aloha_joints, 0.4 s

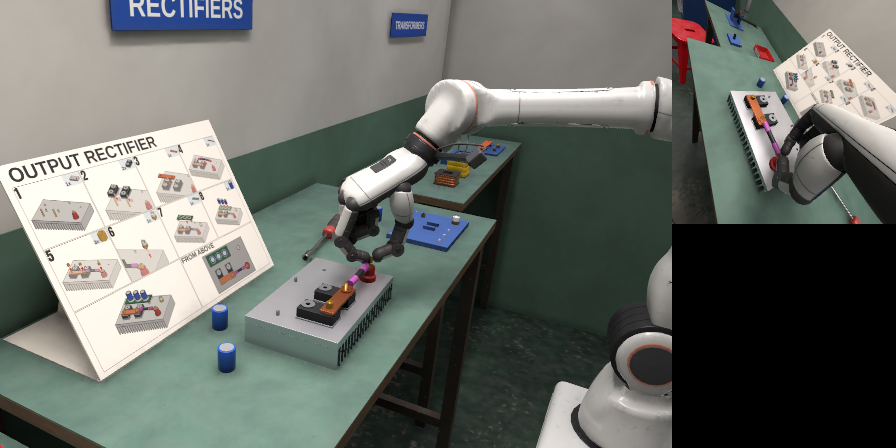R joints -7 -15 111 8 64 -62, 501 153 79, 0 0 -100, 73 68 0, 0, tips 26 54 154, 27 79 157, 9 64 89, -15 60 80, -31 59 72. Torso joints 256. Base. Camera 155 950 476, 43 -83 -36, -87 -48 6
[-0.130, -0.258, 1.943, 0.136, 1.115, -1.086, 0.00, 0.026, 0.054, 0.154, 0.027, 0.079, 0.157, 0.009, 0.064, 0.089, -0.015, 0.060, 0.080, -0.031, 0.059, 0.072, 0.256, 0.000, 0.000, 0.000]

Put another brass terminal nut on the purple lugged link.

[-0.165, -0.289, 1.976, 0.071, 1.041, -0.883, 0.00, 0.027, 0.062, 0.151, 0.028, 0.072, 0.154, 0.009, 0.064, 0.089, -0.014, 0.060, 0.079, -0.030, 0.059, 0.073, 0.256, 0.000, 0.000, 0.000]
